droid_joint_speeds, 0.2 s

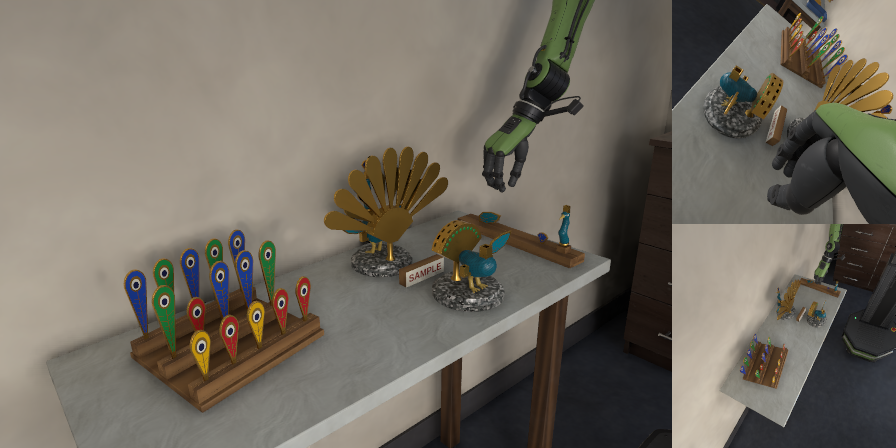R joints -55 71 98 -20 79, 249 -507 958, -9 -8 -99, 97 -24 -7, 17, tips 15 31 125, 23 63 126, 7 63 126, -10 40 66. Torso joints 938. Base. Camera 1194 132 1317, -56 -74 -37, -78 62 -6

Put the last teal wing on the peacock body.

[0.18, -0.37, -0.60, 0.51, -0.77, 0.82, 0.000, 0.000, 0.000, 0.000, 0.000, 0.000, 0.000, 0.000, 0.000, 0.000, 0.000, 0.000, 0.000, 0.000, 0.000, 0.00]
